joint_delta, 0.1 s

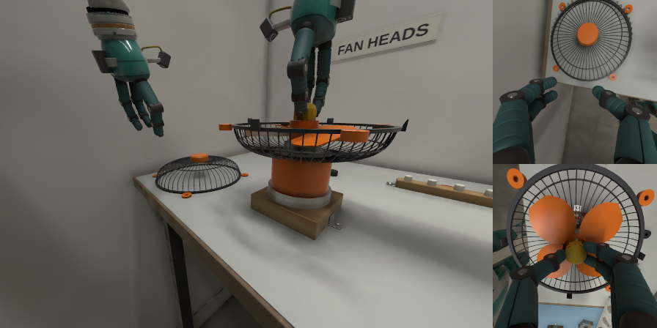R joints 131 43 -84 92 111 -87 96, 474 6 180, 1 1 -100, 94 -33 1, 24, tips 0 -21 145, 12 20 146, -12 20 147. L joints 93 94 -55 122 -92 85 -61, 485 318 146, 30 6 -95, -38 -90 -18, 53, tips 0 35 145, 12 -35 147, -12 -34 146. Torso joints 407. Base. Head 15 16. Camera 189 24 163, 93 25 -27, 26 -97 0

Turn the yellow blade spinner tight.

R523501469504514520752485t500515494i500488496m500487495 L500500500501500500501501t500500500i500499500m500499500 B500500500
